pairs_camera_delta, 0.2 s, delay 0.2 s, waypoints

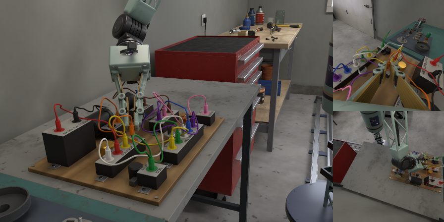R -93 28 826, 8 85 -52, -100 6 -6, 11. Base. Camera 397, -5 -94 -34

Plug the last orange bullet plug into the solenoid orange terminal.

position x=+1 y=+10 z=+1 rotation rx=+0.1 ry=+0.1 rz=-0.2 grip=-11 | base forward=+0 left=+0 turn_left=+0.0
